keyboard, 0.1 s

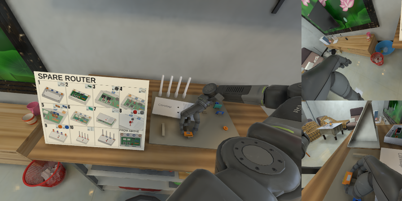R 213 502 308, -3 72 -69, -100 0 5, 22, tips 15 22 124, 15 73 125, 6 44 67, -10 40 59, -21 40 54. L -483 205 -153, 0 100 0, 76 0 -65, 96, tips 15 12 123, 21 -106 124, 4 -106 125, -13 -107 122, -28 -104 102. Base. Head -39 40. Camera 532, 5 70 71, 100 -7 0

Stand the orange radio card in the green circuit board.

R> r1 x15 middle 0 0 -1 little 0 1 -1
